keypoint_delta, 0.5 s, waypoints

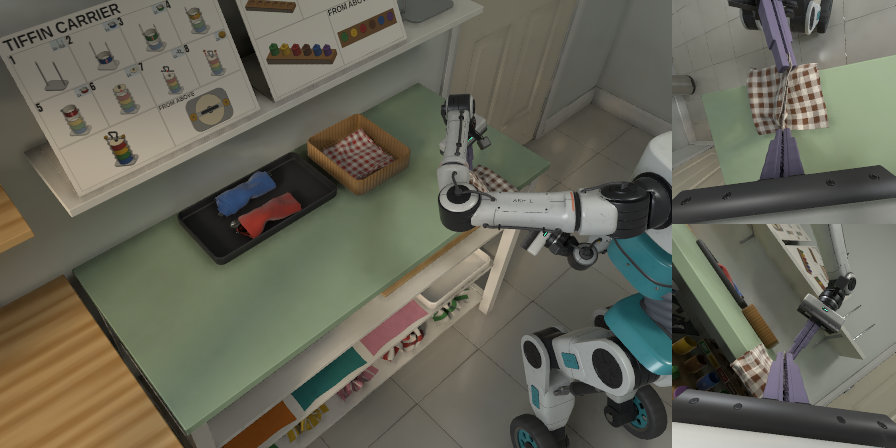R 437 1118 1108, -77 -18 61, 52 -74 44, 4. L 367 1093 1210, 26 94 21, -72 33 -61, 2. Base. Camera 1942, 0 74 67, 100 0 0

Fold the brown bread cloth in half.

R491506491495527495488510489 L478523482508496510502497504 B500500500
